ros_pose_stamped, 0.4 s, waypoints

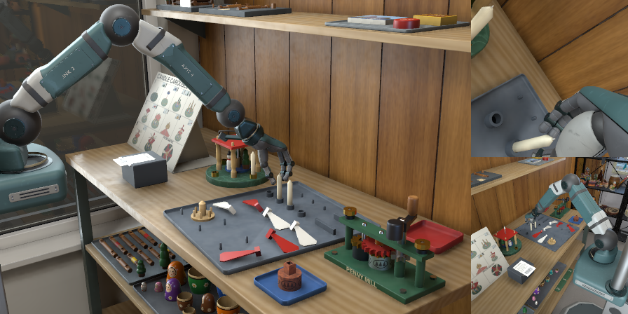R 693 -186 77, 6 -26 -96, 100 3 5, 21, tips 15 29 124, 24 65 125, 6 65 125. Base. Camera -173 -1428 637, 48 82 -31, 86 -51 -3
pose: {position: {x: 0.6925, y: -0.1858, z: 0.0771}, orientation: {x: 0.694, y: 0.708, z: -0.073, w: 0.112}}
gripper: {position: 0.0212}
thumb: {thumb_x: 0.0148, thumb_y: 0.0288, thumb_z: 0.1243}
index: {index_x: 0.0235, index_y: 0.0650, index_z: 0.1250}
middle: {middle_x: 0.0065, middle_y: 0.0649, middle_z: 0.1250}
base: {forward: 0.0000, left: 0.0000, turn_left: 0.000}

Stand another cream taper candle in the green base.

pose: {position: {x: 0.6926, y: -0.1857, z: 0.0773}, orientation: {x: 0.697, y: 0.705, z: -0.070, w: 0.109}}
gripper: {position: 0.0071}
thumb: {thumb_x: 0.0149, thumb_y: 0.0364, thumb_z: 0.1243}
index: {index_x: 0.0235, index_y: 0.0580, index_z: 0.1250}
middle: {middle_x: 0.0065, middle_y: 0.0567, middle_z: 0.1250}
